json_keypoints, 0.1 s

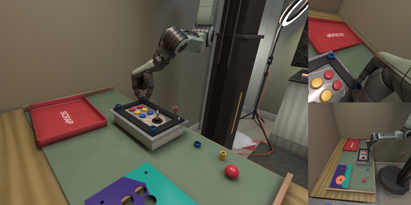R 464 205 892, -1 0 -100, 67 -75 -1, 7, tips 20 37 148, 21 73 150, 8 53 87, -13 48 78. Base. Camera 608 860 1166, -26 -87 -41, -96 27 3
{"arm": {"points": [464.4, 204.7, 1012.0, 454.8, 214.7, 892.1, 472.4, 194.9, 892.0], "thumb": [19.9, 37.4, 148.4], "index": [21.0, 73.4, 150.2], "middle": [8.2, 52.7, 87.5], "ring": [-13.3, 48.2, 78.0]}, "base": [0.0, 0.0, 0.000]}

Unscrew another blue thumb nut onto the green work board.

{"arm": {"points": [464.4, 204.1, 1012.0, 454.8, 208.6, 892.0, 472.4, 199.0, 891.9], "thumb": [20.6, 48.5, 145.5], "index": [22.9, 61.4, 146.6], "middle": [8.2, 52.6, 83.9], "ring": [-13.3, 48.2, 74.2]}, "base": [0.1, 0.0, 0.001]}
